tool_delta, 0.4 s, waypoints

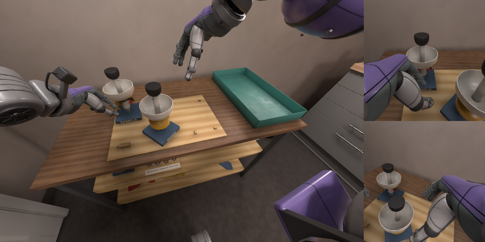R 4 141 333, -35 93 -10, -28 0 96, 80, tips 15 -1 124, 24 94 126, 6 94 125, -10 40 66. L -222 266 300, 46 85 26, 49 0 -87, 16, tips 15 -25 124, 15 -69 126, 7 -44 74, -10 -40 66. Base. Head -24 47. Camera 448, 0 73 68, 100 0 0

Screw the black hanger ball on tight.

R489494491500507500499t500501500i500500500m500500500r500500500 L500500500500500500501t500500500i500500500m500500499r500500500 E500500
